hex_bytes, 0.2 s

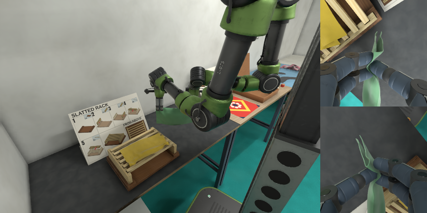R 179 501 825, 0 100 0, -5 0 -100, 0, tips 0 -4 142, 12 8 145, -12 7 145. L -10 501 834, 0 100 0, 6 0 100, 0, tips 0 4 142, 12 -8 145, -12 -7 145. Base. Camera 734, -1 51 86, 100 2 0

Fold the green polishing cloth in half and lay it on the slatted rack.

5E97FF8058098126A1FFF800800800800800800800800800A036F68017FB7F46A4FFF800800800800800800800800800800800800
